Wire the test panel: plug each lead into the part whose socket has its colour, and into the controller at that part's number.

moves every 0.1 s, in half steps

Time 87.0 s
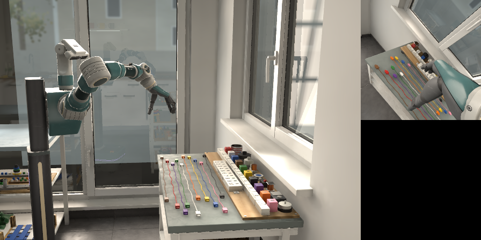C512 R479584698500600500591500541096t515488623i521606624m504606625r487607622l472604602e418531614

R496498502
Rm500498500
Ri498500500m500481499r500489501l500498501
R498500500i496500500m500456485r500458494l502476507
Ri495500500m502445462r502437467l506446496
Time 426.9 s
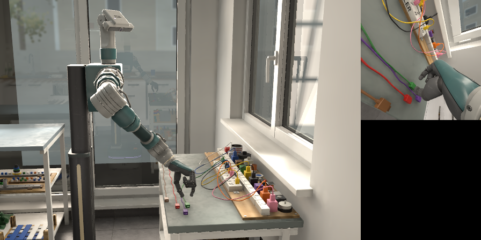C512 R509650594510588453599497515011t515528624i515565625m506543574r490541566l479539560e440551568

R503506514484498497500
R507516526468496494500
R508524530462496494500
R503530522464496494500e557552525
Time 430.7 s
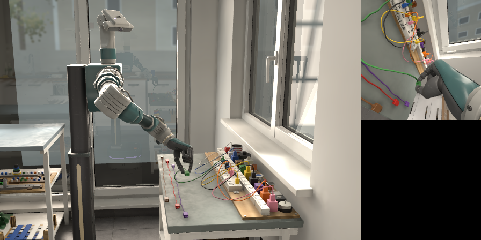C512 R509629612512583445599496516004t513533625i516559626m507545563r490542556l479541551e444553569

R522474599536504504500
R529480597536504504500e551512517
R535486594536504504500
R543490590536504504500
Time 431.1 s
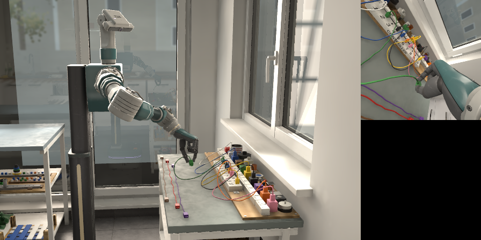C512 R515626633509595470599495511004t513533625i516559626m507545563r490542556l479541551e455556573

R547494586538504506500
R555496581538504504500
R562498577536504504500
R568502572536504504500
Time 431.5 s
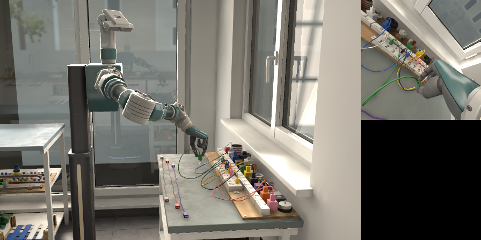C512 R527626652504600497600496507004t513533625i516559626m507545563r490542556l479541551e466561579

R576504568538504504500e544510530
R582506562536504504500e544510532
R585508557534504502500
R589512551532504502500
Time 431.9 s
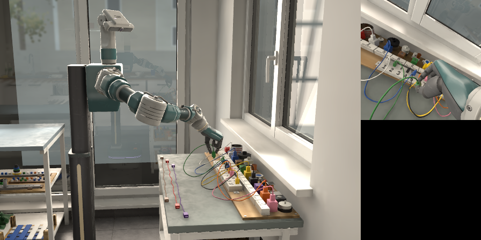C512 R542627665501598520600498503004t513533625i516559626m507545563r490542556l479541551e476564587

R593514545530504502500
R596516539524502501500
R596522533516502501500
R594528527508502500500e550514563
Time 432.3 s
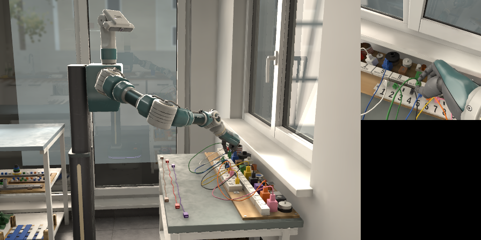C512 R565631676499591541600500501004t513533625i516559626m507545563r490542556l479541551e485569598

R585532523e548510565
R563536515
R536536506
R514524499
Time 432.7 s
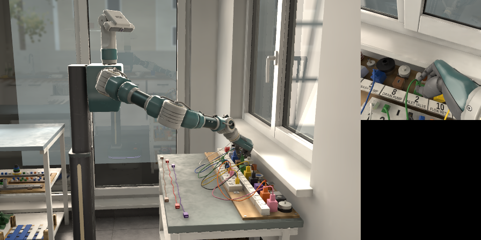C512 R580638679500591542600500500004t513533625i516559626m507545563r490542556l479541551e493572609

hold
R498500500
hold
R498500502498500500500t503520493r499501500l500501500
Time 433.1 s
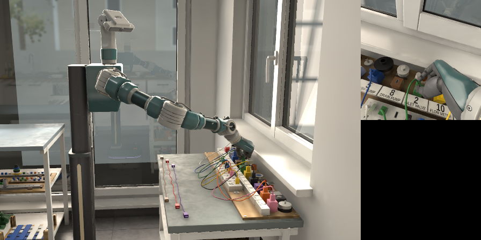C512 R580639679500591542600500500004t513533625i516559626m507545563r490542556l479541551e493572610

R496500502490500501500t503521493i503481493
R496500502480498499500
R496498504474498499500i504481492
R498498504472498500500
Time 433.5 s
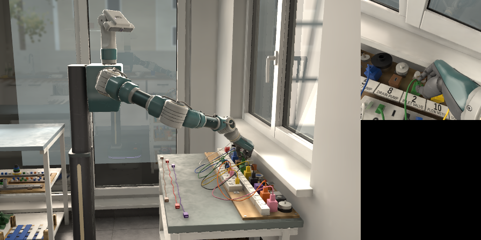C512 R580640679500595531600500501004t513533625i516559626m507545563r490543556l478542551e495571612

R498502504476498499500
R496506502482498499500
R496504502490500499500
R498502502496500500500t508520493
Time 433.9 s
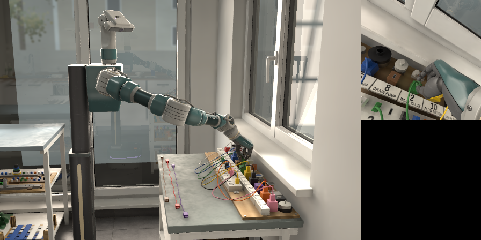C512 R580641679500598518600500502003t511534624i520558626m507545563r490543556l478542551e497570616

hold
hold
R496498502
hold
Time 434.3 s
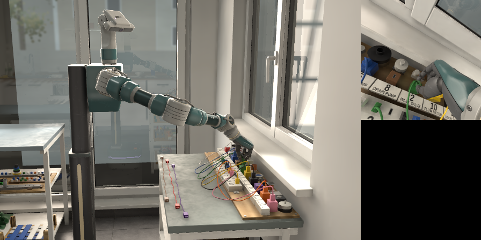C512 R580641679499598517600500502003t512534624i520558626m507545563r490543556l478542551e497570616

Rt508519494i499482493
R498494500t508518495i499484494
R498492500t508517495i500485495
R496492502500496500500t504516495i502486495
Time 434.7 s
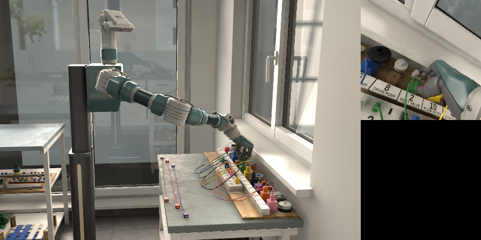C512 R580640678499598517600500502004t517533625i516559626m507545563r490543556l478542551e497570616

R494494502500494500500t501515495i502486495
R494496500500498500500t500514495
R496498500500504500500i502486495
R498502502
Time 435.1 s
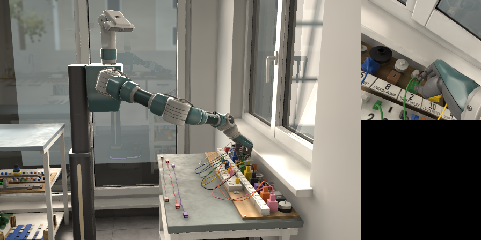C512 R580640678499598517600501503004t517533625i516560626m507545563r490543556l478542551e497569615

R498504504500502500500t500514496i502487496
R496504502
R496504502
hold
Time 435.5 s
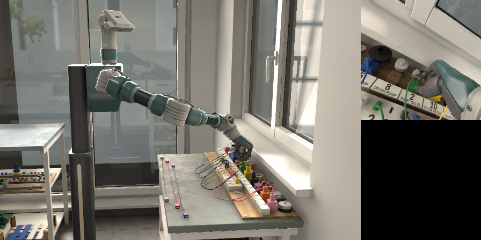C512 R579641679499598517600501502004t515533625i515560626m507545563r490543556l478542551e497570615

hold
hold
R500500498496500498500t501520493i504479492
R500502494492500498500t503528488i506471486
R498502494490500499500t503529488
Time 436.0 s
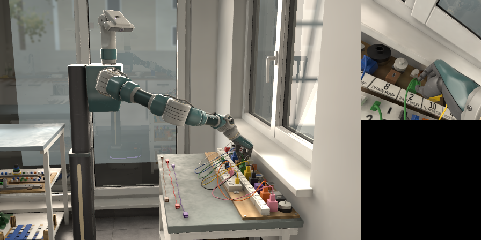C512 R580641678499599515600500502003t514534624i517559626m507545563r490543556l478542551e497570616

R498502496490500499500i505470486e507494510
R498502496490500499500i505471487
R500500496492500498500i506471486
R500498502494500500500
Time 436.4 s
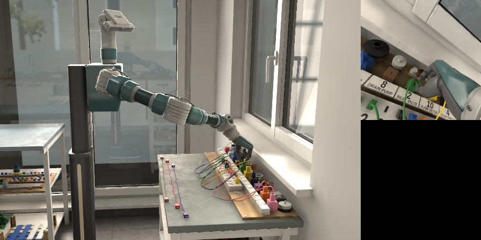C512 R580642676500600509600500502003t513533625i516559626m507545563r490543556l478542551e498569617

R498498504
R496498504
hold
hold
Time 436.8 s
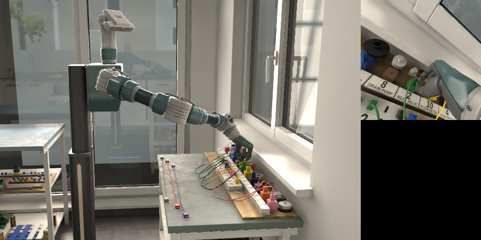C512 R580642677500600507600500502003t513533625i516559626m507545563r490543556l478542551e498569618

hold
R498488506500500498500t505526490i504475489
R498478508t505523492i504478491
R497482512500502498500t505521493i503480492
R497492514502502498500t506519494i500482493
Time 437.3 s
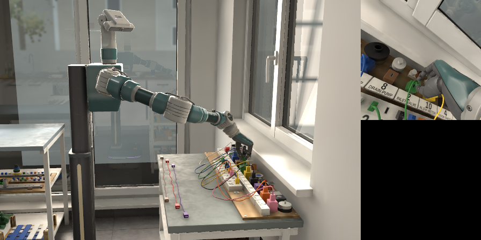C512 R580639678501600507600499502003t512534624i520559626m507545563r490543556l478542551e499568618

R497498512t506517494
Rt506517495i499483494
Rt506516495i501484494
Ri501484494
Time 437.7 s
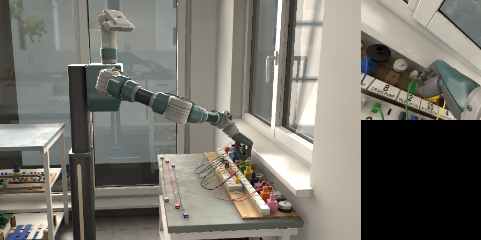C512 R580639679501600508600498502004t514533625i516559626m507545563r490543556l478542551e499568618

Rt503516495
R496500500504498500500t503523492i503478491
R496504498512498499500t503525491i505476490
R498508496516498497500
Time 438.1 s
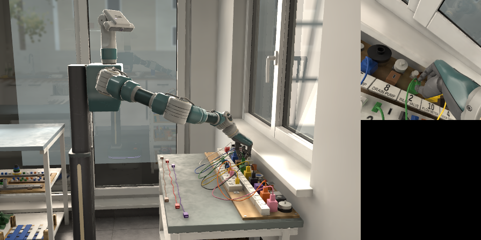C512 R580639679502599512600498502004t515533625i515559626m507545563r490543556l478542551e498569617

R498510498514500497500i505476489
R496508500510500499500
hold
R498500502
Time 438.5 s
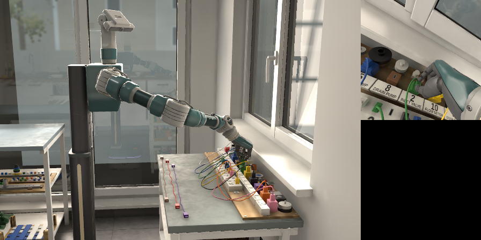C512 R580641679503598519600497503004t515533625i516559626m507545563r490543556l478542551e496571615

hold
hold
hold
R496500502t502525490
R498502502
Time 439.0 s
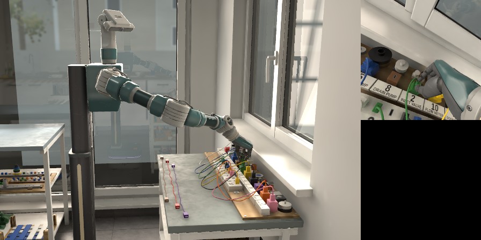C512 R580641679503598519600497502004t515533625i516559626m507545563r490543556l478542551e496571615

hold
hold
R496500500
hold
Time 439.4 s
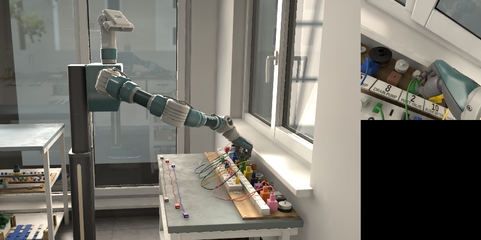C512 R580642679503598519600497503004t514533625i516559626m507545563r490543556l478542551e496571615

hold
R498502500
hold
R498502502
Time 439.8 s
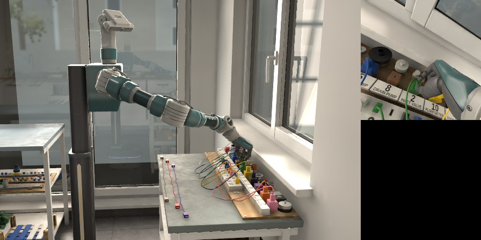C512 R580642679503598519600497503003t514533625i516559626m507545563r490543556l478542551e496571615

hold
hold
R498502500
R498502500498500500500t502527489i505473488
R498502496494500500500t502529488i505472487
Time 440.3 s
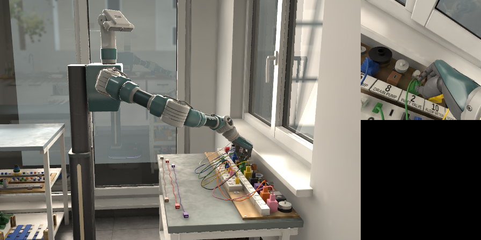C512 R580642679502598519600497503003t514533625i516559626m507545563r490543556l478542551e496571615

R497504490492500498500i505471486
R497504490490500499500i505471486
R497506490488500499500e506492506
R498502496490500499500t506529488
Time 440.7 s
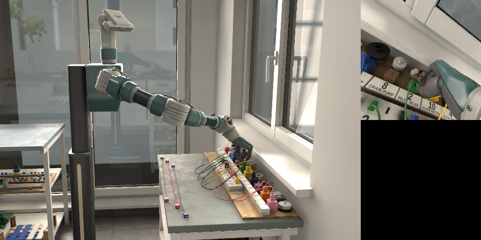C512 R580642677503599512600497503003t510534624i516559626m507545563r490543556l478542551e497570616

R498500498490500499500
R498498504
R496498506t510529488
hold
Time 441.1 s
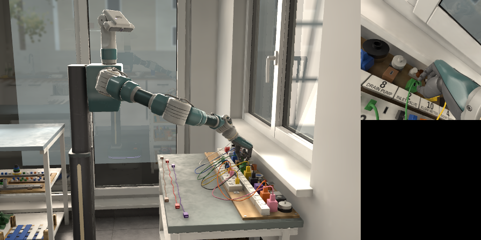C512 R580643677503600508600496503003t509534624i516558626m507545563r490543556l478542551e498570617

R498498504
R498498502
hold
R498496502t509527489i505474488
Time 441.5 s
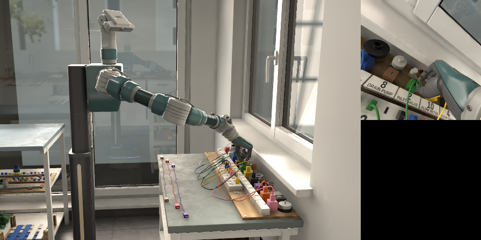C512 R580643677503600508600496503003t510534624i516559626m507545563r490543556l478542551e498570617

R498488504500504500500t509524491i504477490
R498478508500510500500t509522493i504480492
R499480512500512500500t507520494i504481493
R499488516502512500500t504519494i502482493
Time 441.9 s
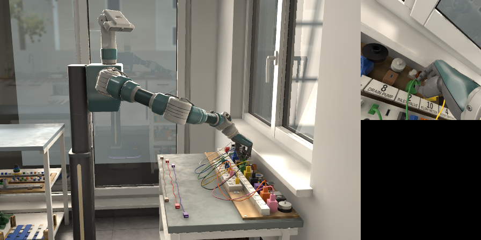C512 R580640678504600508600496497003t514533625i520559626m507545563r490543556l478542551e498569618

R499496512502508500500t504518494i499483493
Rt504517494
Ri502484494
Rt503516495i503485495
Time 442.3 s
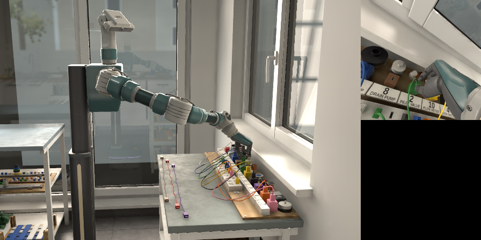C512 R580639679504600508600497494004t515533625i516559626m507545563r490543556l478542551e499569619

hold
hold
R496502498506496500500t503522492i503479491
R496506496514490501500t503525491i503476490
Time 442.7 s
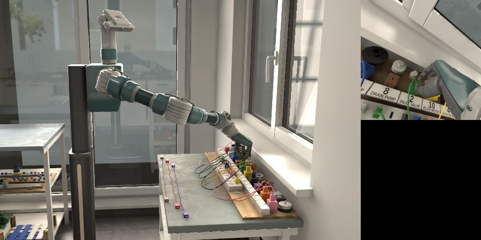C512 R580639679504599510600497495004t515533625i517559626m507545563r490543556l478542551e498570618

R496510494514490501500
R496510496510494499500
R496506500506496500500i503476489
R498502502
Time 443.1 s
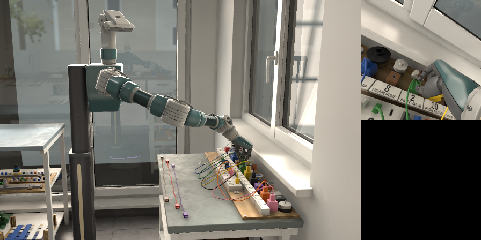C512 R580641679503598518600497500003t514533625i516559626m507545563r490543556l478542551e496571615

hold
hold
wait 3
R496500500
hold
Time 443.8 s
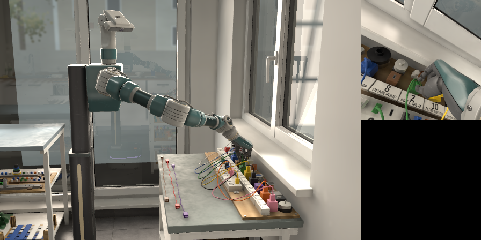C512 R580642679503598518600497500004t514533625i516559626m507545563r490543556l478542551e496571615

hold
hold
R498502502
hold
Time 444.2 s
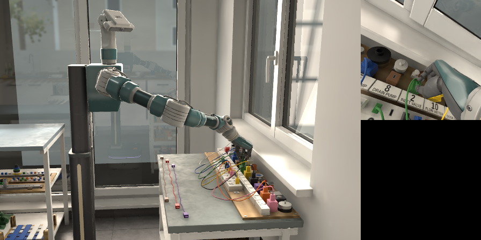C512 R580642679503598519600497500004t514533625i516559626m507545563r490543556l478542551e496571615

hold
R496502500
hold
hold
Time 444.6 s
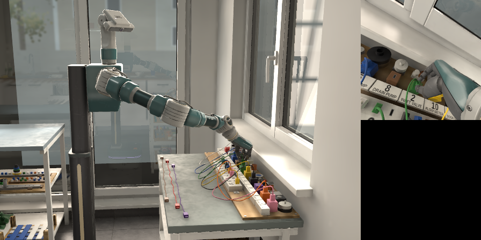C512 R580642679503598519600497500004t514533625i516559626m507545563r490543556l478542551e496571615

R498504496496500500500t504528489i505474488
R500504492492500498500t504530488i506472487
R497506490488500499500t504530487i506471486
R498504492488500499500
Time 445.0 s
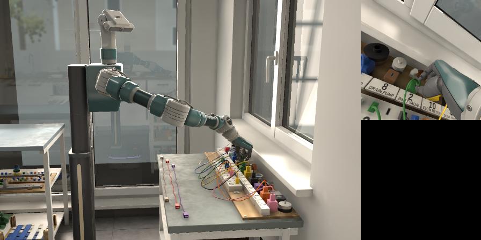C512 R580643677503599513600497501003t513533625i516559626m507545563r490543556l478542551e496571615

R498502496490500499500t504530487
R498498498490500499500
R498500502
R498500506
